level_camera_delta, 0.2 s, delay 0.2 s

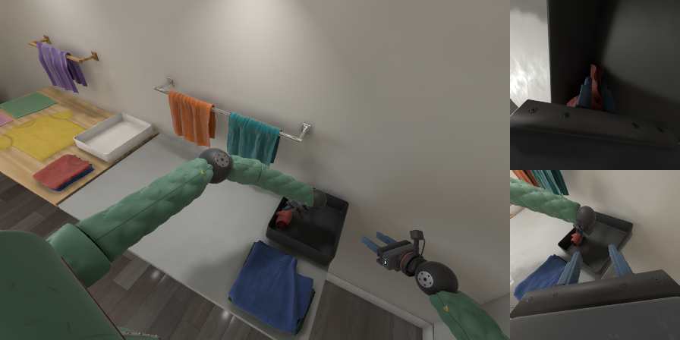R 456 686 404, -27 50 82, 95 0 31, 50. L 241 976 701, -48 84 25, 75 54 -38, 12. Base. Camera 1011, 6 70 71, 100 -9 0

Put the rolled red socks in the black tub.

R500500500 L505501498511500520496 B500500500
